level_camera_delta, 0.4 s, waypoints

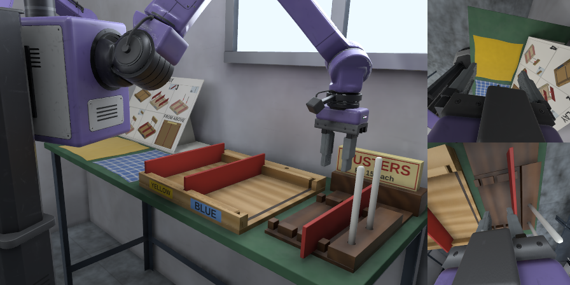R 270 226 720, -1 100 1, 70 1 -71, 36. L -485 99 1374, 0 100 0, 73 0 68, 94. Base. Camera 349, 0 25 97, 100 -2 0

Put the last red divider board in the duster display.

R532502467499500500500 L500500500500500500500 B500500501
